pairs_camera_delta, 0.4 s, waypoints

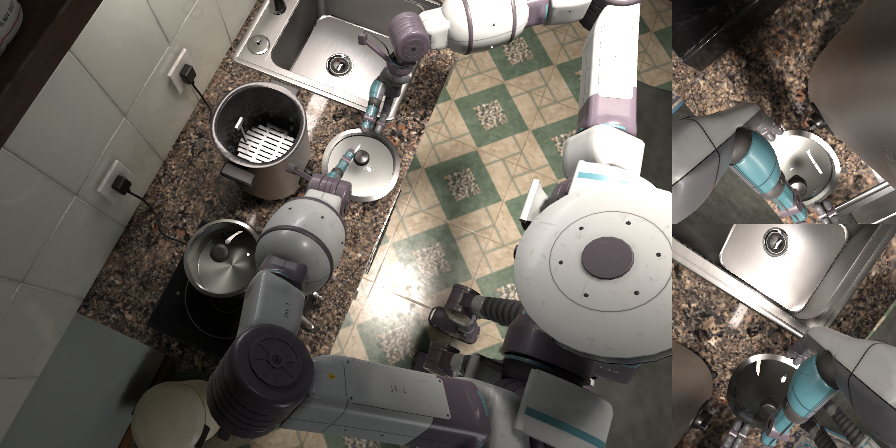R 89 -256 1265, -36 89 28, 22 -21 95, 119, tips 21 -14 152, 30 130 154, 5 126 155. L 17 -116 1227, 35 -60 72, 22 -69 -69, 119, tips 21 14 152, 30 -128 154, 6 -127 155. Camera 2133, 0 -28 -96

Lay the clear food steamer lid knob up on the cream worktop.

R: position x=+7 y=-16 z=-13 rotation rx=-1.2 ry=-0.4 rz=+0.4 grip=-2 thumb thumb_x=+0 thumb_y=+0 thumb_z=+0 index index_x=+0 index_y=+0 index_z=+0 middle middle_x=+0 middle_y=-8 middle_z=+1 | L: position x=-5 y=+8 z=-21 rotation rx=+1.3 ry=+0.6 rz=-0.4 grip=-2 thumb thumb_x=+0 thumb_y=+0 thumb_z=+0 index index_x=+0 index_y=-1 index_z=-1 middle middle_x=-1 middle_y=+8 middle_z=+1
